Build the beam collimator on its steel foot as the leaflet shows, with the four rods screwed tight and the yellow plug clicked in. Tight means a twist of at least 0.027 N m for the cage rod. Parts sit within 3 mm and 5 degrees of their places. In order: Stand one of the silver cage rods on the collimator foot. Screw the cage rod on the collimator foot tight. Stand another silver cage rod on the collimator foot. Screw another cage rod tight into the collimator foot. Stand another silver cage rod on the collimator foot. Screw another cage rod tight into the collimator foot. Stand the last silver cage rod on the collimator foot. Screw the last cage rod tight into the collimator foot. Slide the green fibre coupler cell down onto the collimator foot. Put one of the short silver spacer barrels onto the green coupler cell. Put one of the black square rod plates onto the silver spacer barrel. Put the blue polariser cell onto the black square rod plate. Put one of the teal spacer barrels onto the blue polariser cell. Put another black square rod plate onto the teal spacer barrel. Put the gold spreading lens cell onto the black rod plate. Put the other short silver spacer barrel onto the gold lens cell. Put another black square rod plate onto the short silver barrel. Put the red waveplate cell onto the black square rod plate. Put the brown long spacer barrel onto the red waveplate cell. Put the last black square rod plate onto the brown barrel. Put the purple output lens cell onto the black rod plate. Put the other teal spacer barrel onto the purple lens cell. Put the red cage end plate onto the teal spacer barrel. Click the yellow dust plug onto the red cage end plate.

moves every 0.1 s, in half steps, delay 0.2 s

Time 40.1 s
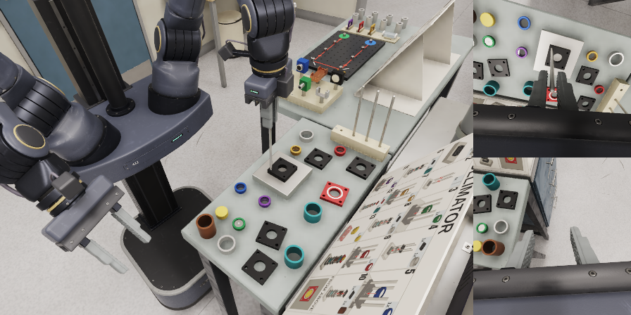C546 R448615309557577470454500411048e370519366 L507610380500600500543500590012e484522449

L499498502500388500500
L499498502501386498500
L497498501501388498500
L497498501498386499500
L499500502498392499488e488498493
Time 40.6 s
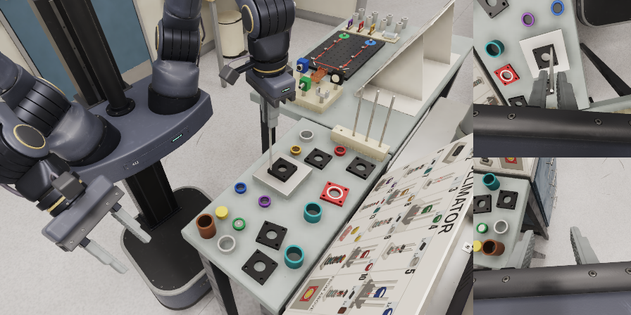C546 R448615309557577470454500411048e370519366 L507610381500600501444499583012e479521447

L499500502500402500500
L499498502500418500500
L499498502500448500500
hold
hold
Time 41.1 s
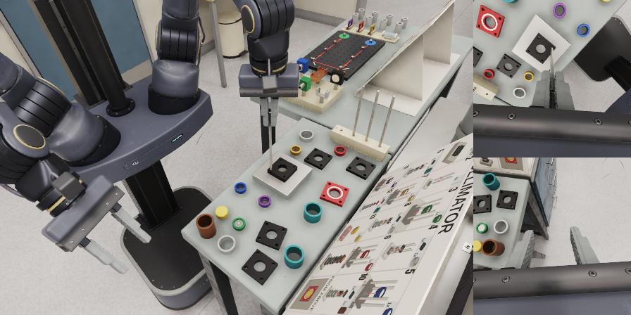C546 R448615309557577470454500411048e370519367 L507610380500600500400500510005e475520445

hold
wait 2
L499498502500546500500
L499498502500592500500
L498498504500610500500
L498498504500612500500
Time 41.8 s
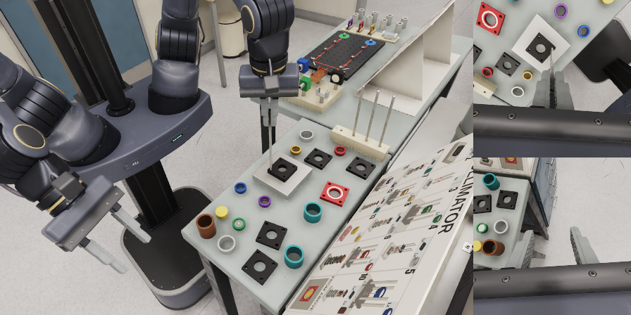C546 R448615309557577470454500411048e370519367 L507610380500600500402500520005e475520445

L499498502500614500500
L499498502500614500500
L499498502500612500500
L498498504500612500500
L498498504500614500500
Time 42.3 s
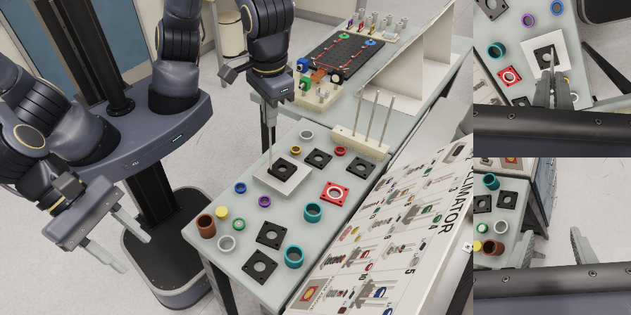C546 R448615309557577470454500411048e370519367 L507610380500600500467500594005e480521448

L499498502500614500500
L499498502500612500500
L498498504500612500500
L498498504500614500500
L498498504500614500500
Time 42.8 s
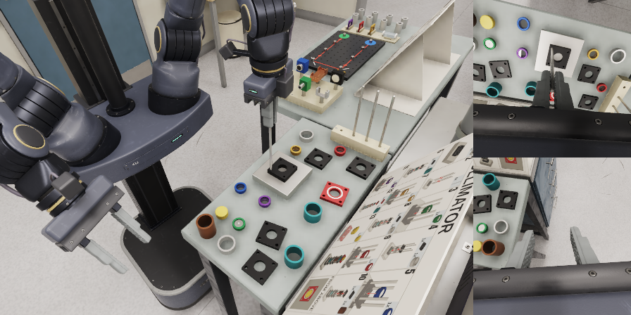C546 R448615309557577470454500411048e370519367 L507610380500600500565500576005e484523450

L498498504500612500500
L498498504500612500500
L498498504500610500500
L498498504500612500500
L499498502500614500500
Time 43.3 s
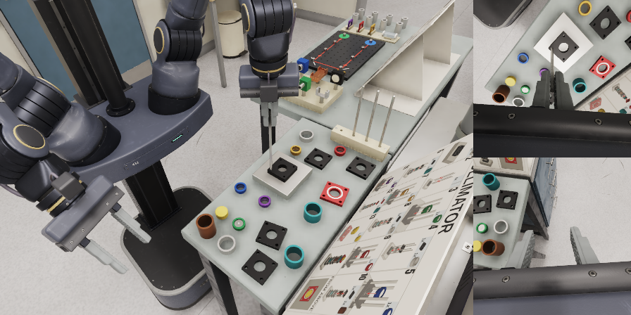C546 R448615309557577470454500411048e370519367 L507610380500600500600500492005e488524452

L499498502500614500500
L498498504500610500500
L498498504500610500500
L499498502500614500500
L499498502500614500500e526516506
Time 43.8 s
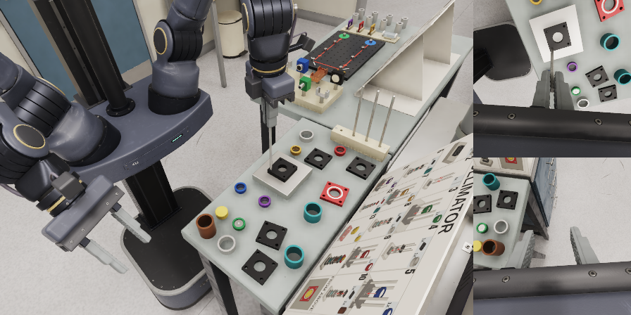C546 R448615309557577470454500411048e370519367 L507611380500600500534500406005e493527454

L499498502500614500500
L499498502500608500500
L499498502500580500500
L498498504500548500500
L498498504500530500500
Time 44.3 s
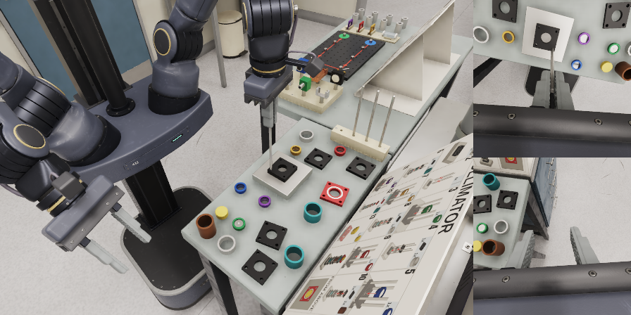C546 R448615309557577470454500411048e370519367 L507611380500600500436500423005e498530455

L498498504500522500500
L499498502500514500500
hold
hold
L499498502500500500517
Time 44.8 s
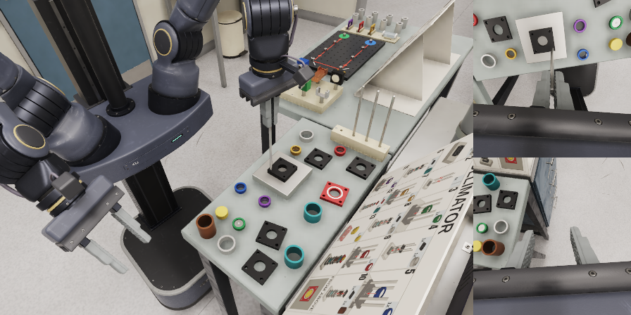C546 R448615309557577470454500411048e370519367 L507610380500600500417500445005e500531456

hold
hold
hold
hold
hold
